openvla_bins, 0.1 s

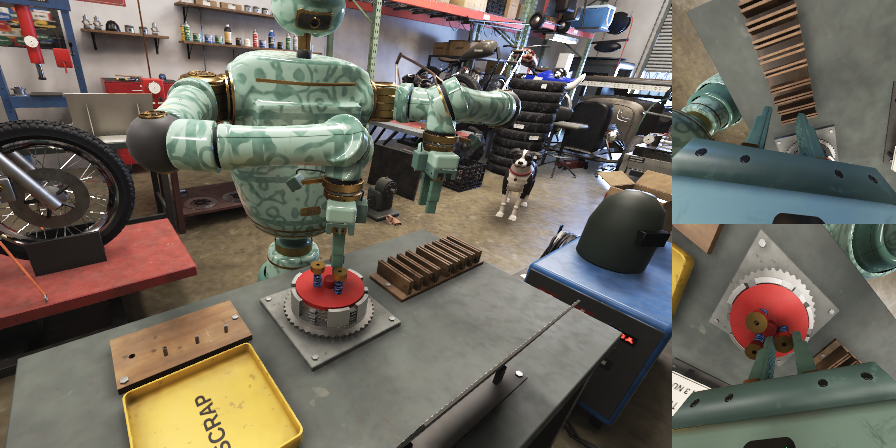R 2 60 626, -6 90 43, 2 -43 90, 24. L 199 -45 731, -6 89 44, 10 45 -89, 34. Base. Camera 1304, 6 -90 -43

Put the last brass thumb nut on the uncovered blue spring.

128 128 128 130 92 109 91 128 128 128 128 128 128 79 128 128 128
